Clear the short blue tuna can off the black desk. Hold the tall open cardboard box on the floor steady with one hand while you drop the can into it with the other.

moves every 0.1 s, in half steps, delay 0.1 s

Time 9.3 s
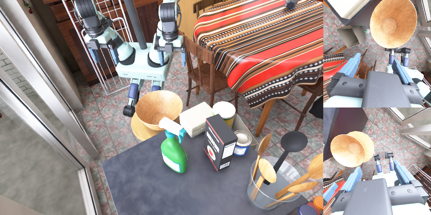C546 R423615434500600500404500529094e405595495 L497630437500600500404500529094e503573512

hold
L510510501500498500500
L524528505498496501462
L546554508498494501500
L564576512497490499500
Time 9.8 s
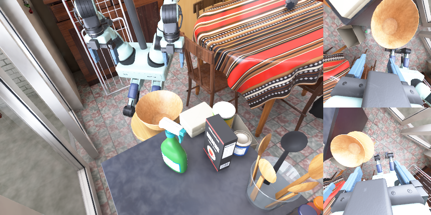C546 R423615434500600500404500529094e405595495 L500634438500600499404500527056e503573513

L577592514497488499500
L582600516496486500500
L584602515496488500500
L584604515496486500500
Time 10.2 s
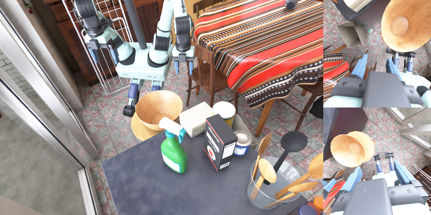C546 R423615434500600500404500529094e405595495 L513650440500600498402500520056e504573514

L584606510495488498500
L581608509496486500500
L580608508496486500500
L576608505496486500500
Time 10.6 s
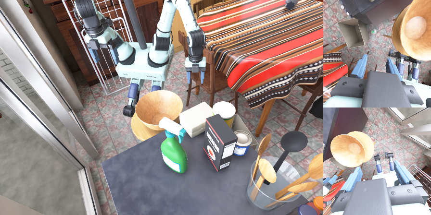C546 R423615434500600500404500529094e405595495 L527668442499600495401500512056e505575508

L576610501495486498500
L573612500495486498500
L571616496495486498500
L568616494495486498500
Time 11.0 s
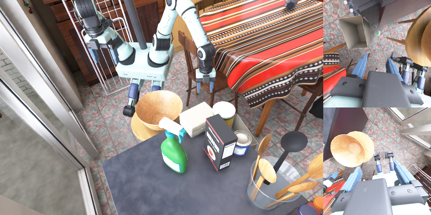C546 R423615434500600500404500529094e405595495 L539686442500600493400500504056e508581496

L565618489496486500500
L561618486496486500500
L558620481496486500500
L554622478495486498500
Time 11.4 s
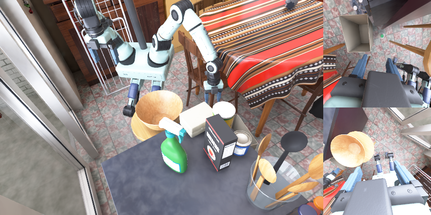C546 R423615434500600500404500529094e405595496 L550706440501600490400500496056e514593482

L552622475495486498500
L549622472495486498500
L547622469496486500500
L544624468496486500500
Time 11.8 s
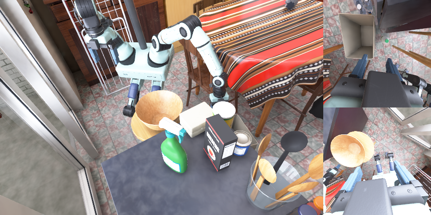C546 R423615434500600500404500529094e405595495 L558727435502599488401501488056e522610473

L540622466494486501500
L537616468493486499500
L532600471495488498500
L525580475496490500500
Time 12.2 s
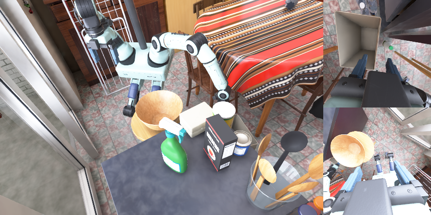C546 R423615434500600500404500529094e405595495 L565747431503599486402500480056e528629468

L514554480
L507528489
hold
hold
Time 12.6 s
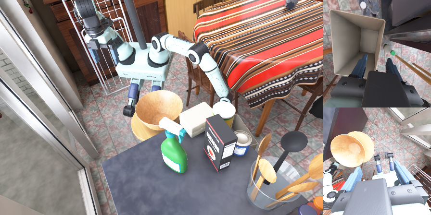C546 R423615434500600500404500529094e405595495 L567754428503599485403500477056e530637467

hold
L499518498
L496538498
L495570498499498498500
L492588498
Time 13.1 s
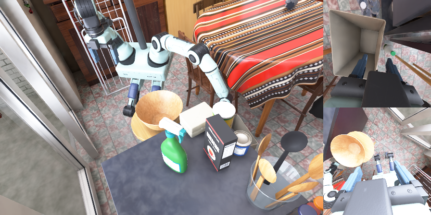C546 R423615434500600500404500529094e405595495 L567757428503599485403500478056e530641467

L490600499
L489600497500498500500
L492590498
L493576499
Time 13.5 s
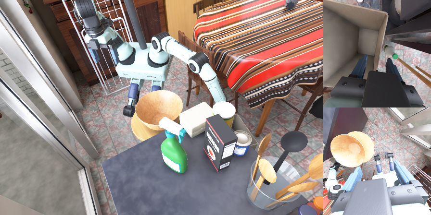C546 R423615434500600500404500529094e405595495 L565773428504599485403500476056e530657467

L495560498
L497546499499500498500
L499528498
hold
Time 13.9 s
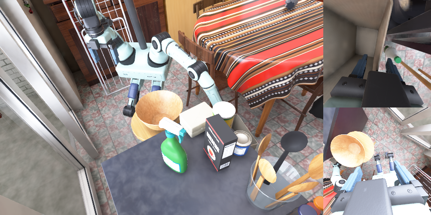C546 R423615434500600500404500529094e405595495 L565783427504599485403500476056e529667468

hold
L500500500500500500460
L500500500500500500460
L500500500500500500461
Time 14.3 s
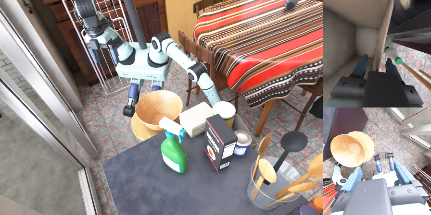C546 R423615434500600500404500529094e405595495 L565784427504599485403500476024e529667468

hold
hold
L500500500
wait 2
L500476500500494500500
L498456501500488500500
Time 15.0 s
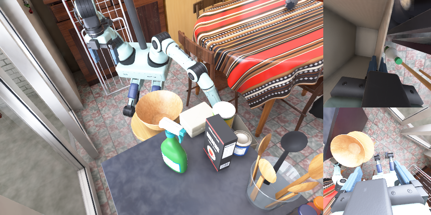C546 R423615434500600500404500529094e405595495 L564784427504599485403500476008e529667468

L499452498500474500500
L496470498501464497500
L494488497502456499500
L496496498501454497500
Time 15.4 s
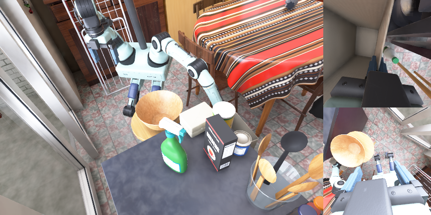C546 R423615434500600500404500529094e405595495 L564778427506599486408500461008e527660465

L495502496499454498500
L496510498499456498500
L496526500501468497500
L497540499502480499540
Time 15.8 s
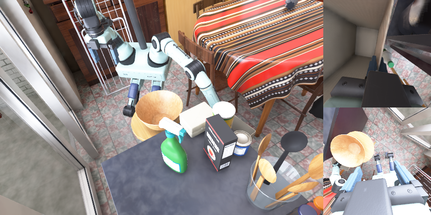C546 R423615434500600500404500529094e405595495 L563779427509599487422499438008e523662463

L498534501501492497540
L498522501500498500530
hold
L500502500500500500500
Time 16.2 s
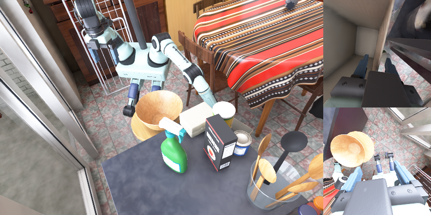C546 R423615434500600500404500529094e405595495 L563784427510599488425500433052e522667463

hold
hold
hold
R500496500e500496500 L500496500
R500488500e501488502 L500488500e500488500
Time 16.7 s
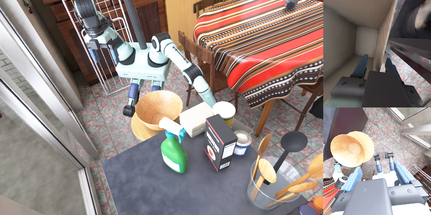C546 R423615434500600500404500529094e405595495 L563784427510599488425500433052e522667463

R500474500e501474502 L501474497e503472501
R500458500e503460501 L501458497e505456502
R499444498e509456495 L501444497e509440500
R499432498e510448497 L499432498e510426497
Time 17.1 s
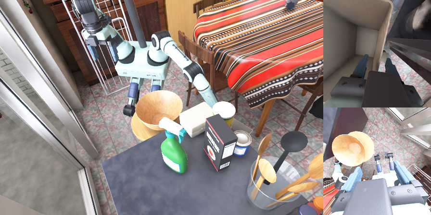C546 R423609434500600500404500529094e406589495 L563778426511599488425500433052e523660463

R501432497e507444496 L499432498e509426495
R501434497e500438500 L499434498e507428496
R501440497e496438498 L499442498e506436494
R498438497e494436497 L498440497e506434494
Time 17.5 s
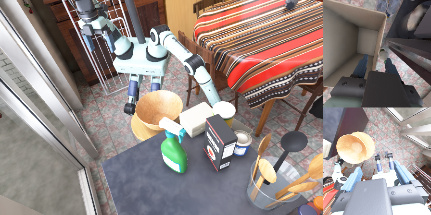C546 R423598434500600500404500529094e407580495 L563767426510599488425500433052e524648462

R499440498500500500500e485426502 L500442496e508436493
R499440498e481422506 L498442497e507436492
R499442498e479420507 L499444498e507436492
R501444497e477416508 L499446498e507438489
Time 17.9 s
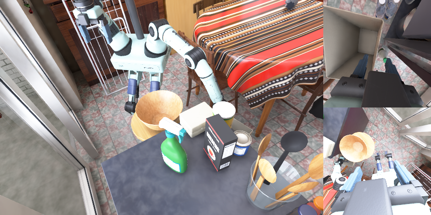C546 R423588433500600500404500529094e404567495 L562757426510599488425500433052e525637461

R501444497e474410510 L500446496e509436488
R502446499e470406512 L499446498498500501500e511436487
R500448500e468404513 L498448501e513436486
R498458501e464404513 L501458506500500500500e515444487
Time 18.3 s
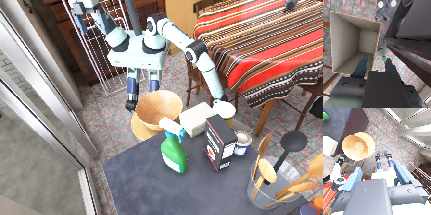C546 R423578433500600499404500528094e400552497 L562748425510599488425499433052e527627459

R499472503e466416512 L502472508e515458489
R500488504e475446509 L501488511502500499500e511478496
Re490478506 L503498510
hold
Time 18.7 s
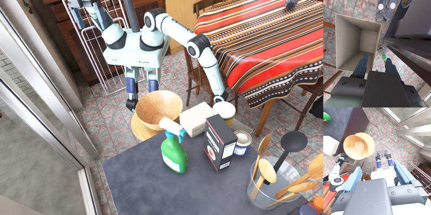C546 R422576433500600500404500529094e395541499 L563745427511599488425500433052e529621458

R503498505500500500500
R501496502
hold
hold
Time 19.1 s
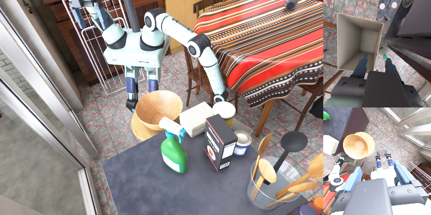C546 R423575434500600500404500529094e395542499 L563745427511599488425500433052e529621458

L500484500500502500500
R501498502 L499460503503504501500
L498424504504508502500
L496394505506510503500
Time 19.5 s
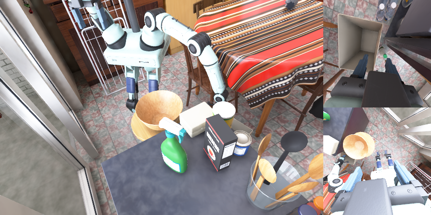C546 R423575434500600500404500529094e395542499 L563740427510599489424501435052e529616458

L493372508506512503500
L493362508506514503500
L492360507505514504500
L492360502505514504500
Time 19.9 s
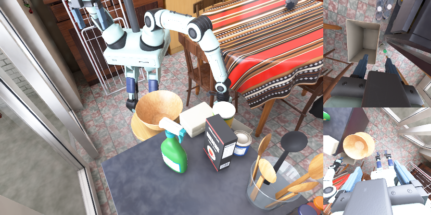C546 R423575434500600500404500529094e395542499 L562718429508599491419501441052e529595458

L490360499503514505500
L489360493503516505540
L486360487500516504540
L485360481499516503532
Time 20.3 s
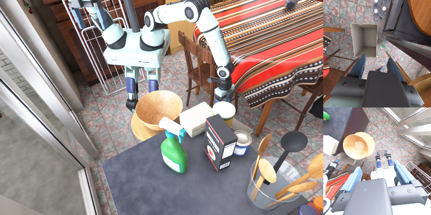C546 R423575434500600500404500529094e395542499 L560694428505600492415500448092e525575463

L482362471496516500500
L481366462493518499500
L478370453490518499500
L475374443486518499500
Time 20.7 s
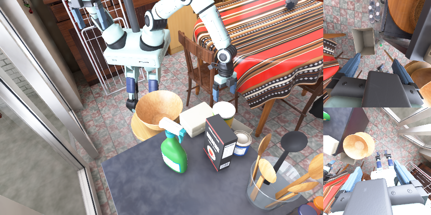C546 R423575434500600500404500529094e395542499 L557671422504599488410498457094e519561469

L472378431483518498500
L469384421480518497500
L466390411478518494500
L464396403475518493500
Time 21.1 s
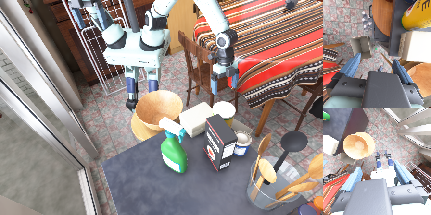C546 R423575434500600500404500529094e395542499 L552652410504597477406496467094e514552474

L463402397474518490500
L462406393471518489500
L463412390471516489500
L463418390471516489500
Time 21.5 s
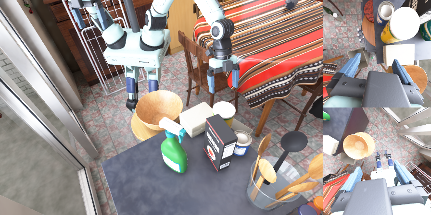C546 R423575434500600500404500529094e395542499 L545636393506592461403497478094e510550475

L467430401474514490500
L471446420479512491500
L482464448485508494500
L489480472
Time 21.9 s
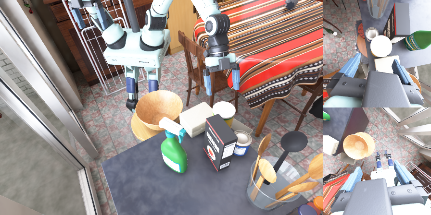C546 R423575434500600500404500529094e395542499 L540625378507586449401500485094e508550473

L497492490
L499498498497500499500
hold
hold
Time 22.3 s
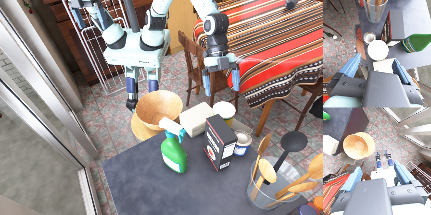C546 R423575434500600500404500529094e395542499 L540624377508585448401500486094e508550473

hold
L502518492
L502538483
L503564469
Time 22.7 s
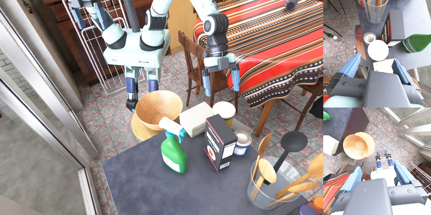C546 R423575434500600500404500529094e395542499 L540627376508585447401500485094e509551472

L504578459
L507580455
L506574458
L505560465500500500500
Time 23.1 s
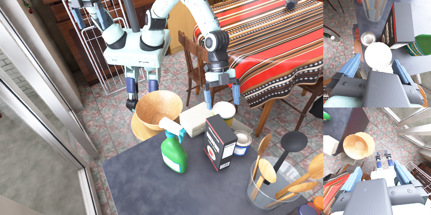C546 R423575434500600500404500529094e395542499 L541639369508585448401500485094e510560464

L505548472
L503538477
L503532480
L501522486
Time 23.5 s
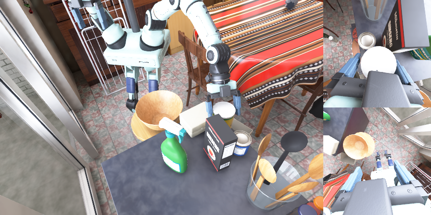C546 R423575434500600500404500529094e395542499 L541647365507585448401500486094e511567459

hold
hold
L501500502500500500460
L501500502500500500460
